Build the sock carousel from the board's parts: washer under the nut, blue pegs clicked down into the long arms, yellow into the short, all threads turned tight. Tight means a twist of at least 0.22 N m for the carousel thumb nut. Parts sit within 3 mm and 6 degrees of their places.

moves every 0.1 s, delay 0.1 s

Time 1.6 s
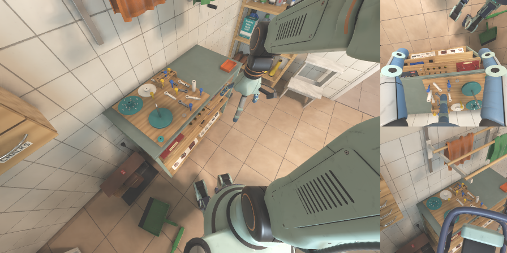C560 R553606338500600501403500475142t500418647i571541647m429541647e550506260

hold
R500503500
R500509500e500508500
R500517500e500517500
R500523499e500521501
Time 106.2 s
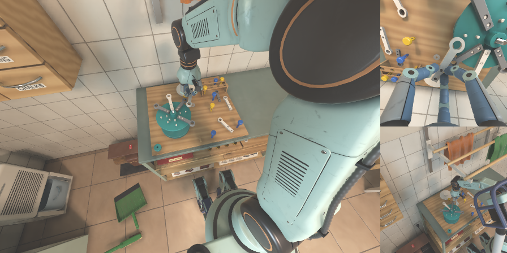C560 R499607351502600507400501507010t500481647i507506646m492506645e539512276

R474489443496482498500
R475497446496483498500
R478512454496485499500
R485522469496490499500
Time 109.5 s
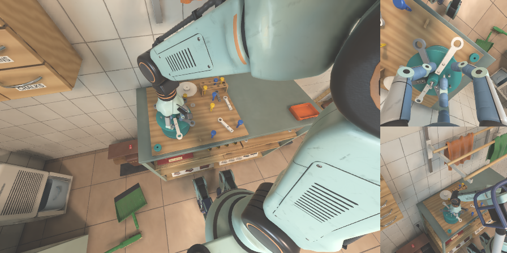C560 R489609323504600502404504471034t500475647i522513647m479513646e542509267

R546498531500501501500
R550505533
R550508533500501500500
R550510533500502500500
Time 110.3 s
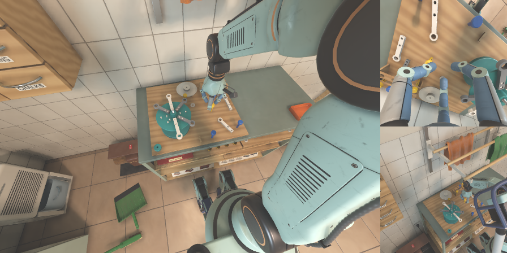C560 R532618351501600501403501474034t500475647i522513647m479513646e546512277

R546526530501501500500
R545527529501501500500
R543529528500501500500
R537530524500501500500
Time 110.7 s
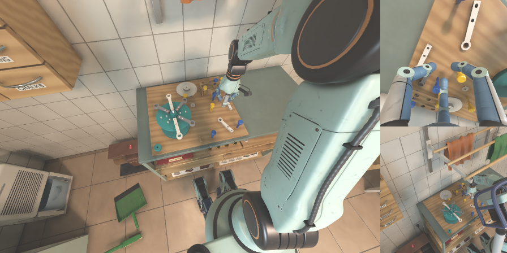C560 R552629364500600501403500476034t500475647i522513647m479513646e550519291

R522527515
R509522506
R501512501
R500504500
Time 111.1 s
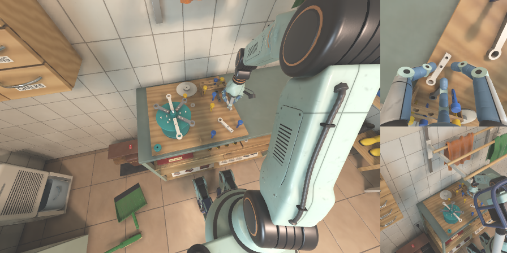C560 R558638368500600501403500476034t500475647i522513647m479513646e552524298

hold
hold
R500505500
R500510501500501500500
R500511501
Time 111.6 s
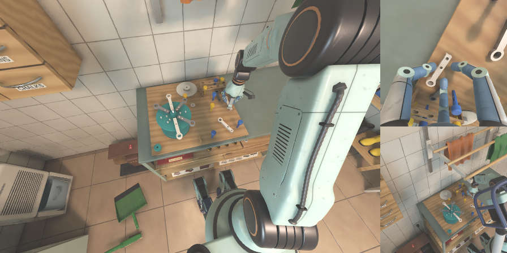C560 R558640368500600501403500476034t500475647i522513647m479513646e553525299

R500509501
R499505500
hold
R500501500
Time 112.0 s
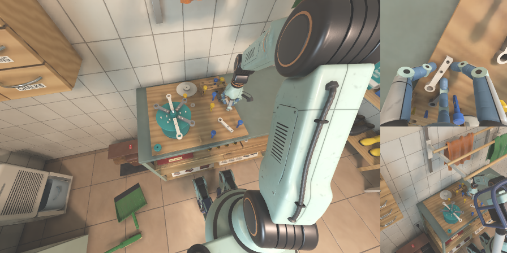C560 R558643368500600501403500477034t500475647i522512647m479513646e552526301

hold
Rt500505500i495498500m503498500
hold
Rt500506500
Rt500505500i495497500m503498501
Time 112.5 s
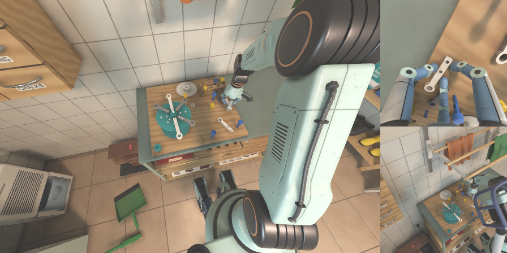C560 R558643368500600501403500477028t500480647i520511647m481511646e552526301

Rt500505500i494497500m503498501
Rt500505500i494497499m504498500
Rt500500499i493496499m501499500
Rt500500499i492496498
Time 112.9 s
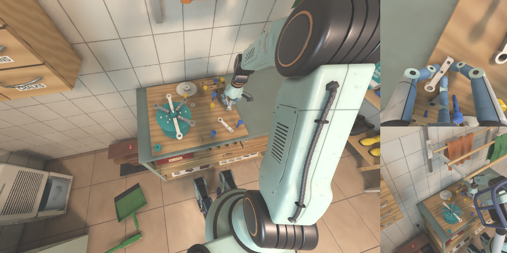C560 R558642368500600501403500477024t500483647i520511648m484510647e552526301

Rm500499499
Ri492495498
Ri493496499
Ri497498499m501499500
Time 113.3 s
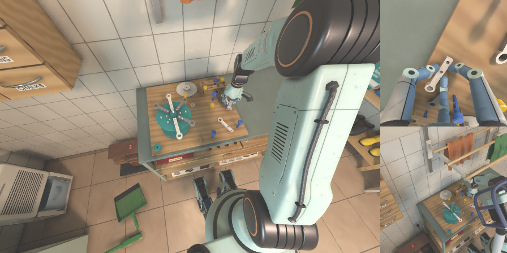C560 R558642368500600501403500477022t500482647i516510648m483510647e552526301

Rt500505498i493496496m506496497
Rt500507497i490494494m509495496
Rm507495496
R500499500i496495498m504496498
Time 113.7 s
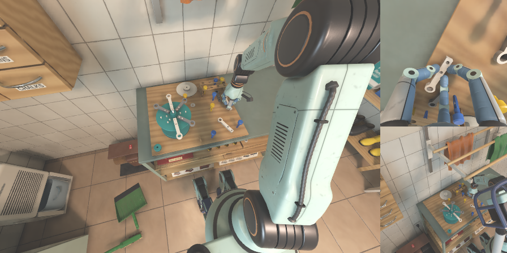C560 R558643368500600501403500477014t500483646i510508645m489509645e552526301

R500496500i499495499m501496499
R500490500i500495499m500495499
R499483500
R494469498500497500500
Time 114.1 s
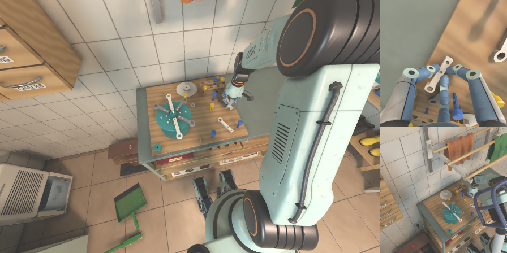C560 R557638368500600501403500477014t500482647i511508645m488508645e552524298

R486458494500492500500i496496497m503497498
R472458488500485500500
R460464483500479500500
R453469479499475500500
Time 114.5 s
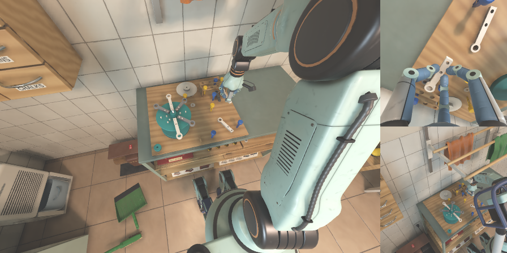C560 R546621363500600502410501457014t500482647i510508645m489508644e549516287

R451473479499474500500
R450476479499474500500
R449477478499473500500
R448478477499472501500i498495499m503496499
